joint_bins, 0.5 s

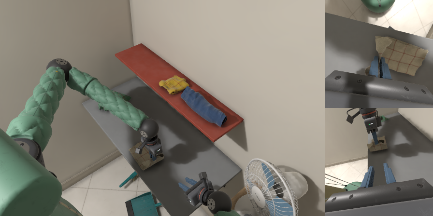R joints 63 47 -86 122 -85 33 -36, 581 36 156, -6 84 -53, 100 7 0, 28. L joints 79 64 -104 128 73 -69 70, 564 261 85, 0 -11 -99, -6 99 -11, 7. Torso joints 748. Base. Camera 208 -330 1164, 39 57 -72, 82 -57 0

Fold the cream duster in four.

128 128 128 128 129 128 127 65 121 158 136 123 157 160 81 12 128 128 128 128
